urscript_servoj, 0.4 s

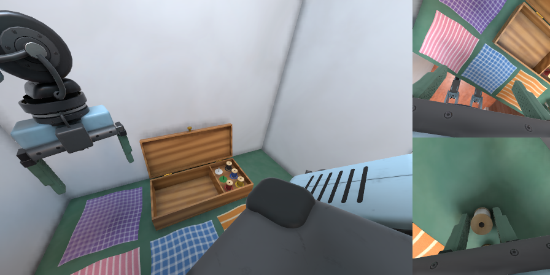R joints -35 27 53 121 46 -84 32, 124 -599 25, 11 -17 -98, -81 -59 1, 39. L joints 137 6 -94 82 -60 93 -105, 431 -29 406, 0 0 -100, 0 -100 0, 110. Torso joints 475. Base. Head -42 33. Camera 132 -60 616, 62 -56 -55, -67 -74 0
servoj([-0.6046, 0.4798, 0.9230, 2.1070, 0.8104, -1.4743, 0.5572]) # right
rq_move(164) # right
servoj([2.3922, 0.1128, -1.6488, 1.4280, -1.0543, 1.6300, -1.8310]) # left
rq_move(0) # left
set_torso([0.475])
set_base([0.000, 0.000, 0.0000])
set_head([-0.7341, 0.5773])

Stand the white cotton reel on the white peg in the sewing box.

servoj([-0.6044, 0.4799, 0.9222, 2.1063, 0.8100, -1.4734, 0.5571]) # right
rq_move(187) # right
